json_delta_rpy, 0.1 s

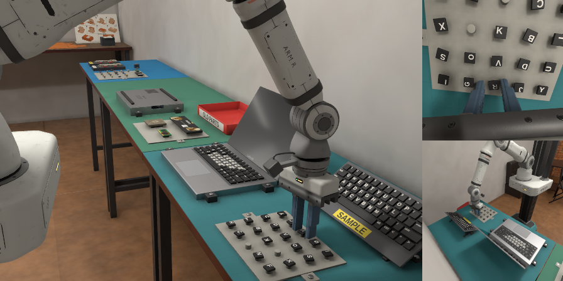R 631 0 823, -1 -1 -100, -34 94 0, 26. Base. Camera 275 -680 1256, 22 92 -32, 97 -23 1

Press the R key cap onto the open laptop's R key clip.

{"arm": {"grip": 0.19}}
